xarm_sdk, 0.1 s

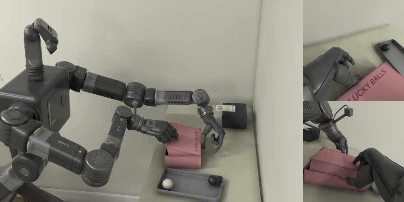R 532 79 883, 46 22 -86, 89 -15 44, 28, tips 15 17 125, 14 77 125, 6 44 74, -10 40 66, -22 39 60. L 696 100 838, -25 -60 -76, -96 23 14, 21, tips 14 -21 124, 15 -71 125, 7 -44 74, -10 -40 66, -21 -39 60. Base. Camera 746 -1181 1727, -19 87 -46, 98 19 -5
right.set_servo_cartesian([531.8, 78.7, 883.0, 153.0, -15.4, 87.9])
right.set_gripper_position(251)
right.move_thumb(14.6, 17.1, 124.6)
right.move_index(14.5, 77.2, 124.7)
right.move_middle(6.1, 43.7, 73.9)
right.move_ring(-10.1, 39.9, 66.3)
right.move_little(-21.6, 38.7, 59.6)
left.set_servo_cartesian([696.3, 100.4, 837.7, 169.9, -39.6, -97.1])
left.set_gripper_position(188)
left.move_thumb(14.4, -21.3, 124.1)
left.move_index(14.8, -71.5, 125.3)
left.move_middle(6.7, -43.7, 74.2)
left.move_ring(-9.9, -39.9, 65.7)
left.move_little(-21.1, -39.5, 59.7)
base.move(0.0, 0.0, 0.0)

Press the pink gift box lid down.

right.set_servo_cartesian([526.2, 79.7, 877.1, 156.8, -15.0, 86.9])
right.set_gripper_position(300)
right.move_thumb(14.7, 13.7, 124.6)
right.move_index(14.5, 81.2, 125.7)
right.move_middle(6.1, 43.8, 73.9)
right.move_ring(-10.2, 40.0, 65.7)
right.move_little(-21.4, 38.7, 59.6)
left.set_servo_cartesian([696.3, 100.3, 837.4, 169.9, -39.6, -97.1])
left.set_gripper_position(199)
left.move_thumb(15.1, -20.7, 124.3)
left.move_index(14.7, -71.6, 125.2)
left.move_ring(-10.0, -39.8, 65.2)
left.move_little(-20.8, -39.5, 59.9)
base.move(0.1, 0.0, 0.0)
